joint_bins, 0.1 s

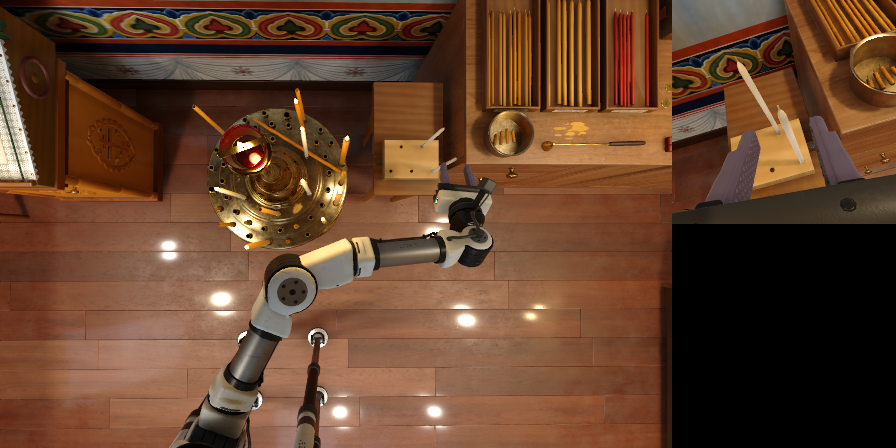R joints 22 99 104 68 127 77 -91, 778 -540 259, 76 -9 -64, -12 -99 0, 45. Torso joints 665. Base. Camera 658 -238 1173, 1 -2 -100, -4 -100 2

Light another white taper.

130 125 129 122 129 124 130 104 128 128 128 128
